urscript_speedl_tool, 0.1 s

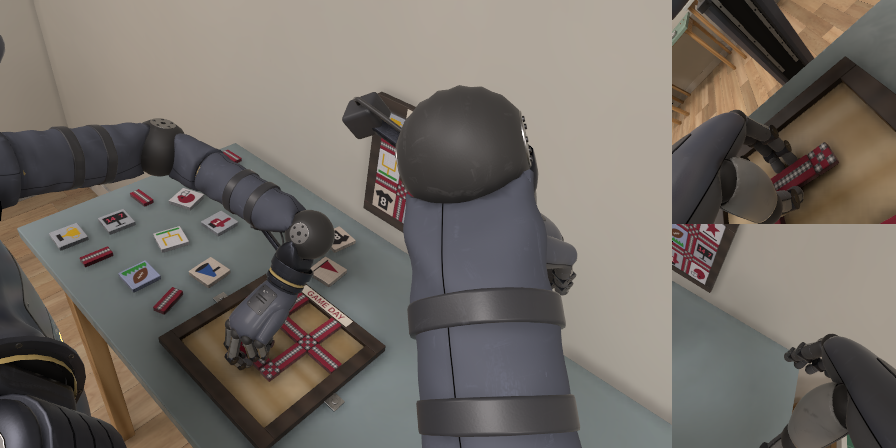R 153 344 334, 0 100 0, 78 0 62, 96, tips 15 -12 123, 21 106 124, 4 106 125, -13 107 122, -28 104 102. L -86 697 538, 3 100 -2, 73 -1 69, 21, tips 15 -28 125, 24 -64 126, 6 -64 125, -10 -42 59, -22 -41 53. Camera 721, 4 62 78, 100 -7 0

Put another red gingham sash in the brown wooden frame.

speedl(in_tool([0.000, 0.000, 0.000, 0.00, 0.00, 0.00]), a=5) # right
rq_move(0) # right
set_thumb([0.000, 0.000, 0.000]) # right
set_index([0.000, 0.000, 0.000]) # right
set_middle([0.000, 0.000, 0.000]) # right
set_ring([0.000, 0.000, 0.000]) # right
set_little([0.000, 0.000, 0.000]) # right
speedl(in_tool([0.000, 0.003, -0.005, -0.04, 0.12, 0.00]), a=5) # left
rq_move(240) # left
set_thumb([0.000, 0.000, 0.000]) # left
set_index([0.000, 0.000, 0.000]) # left
set_middle([0.000, 0.000, 0.000]) # left
set_ring([0.000, 0.000, 0.000]) # left
set_little([0.000, 0.000, 0.000]) # left
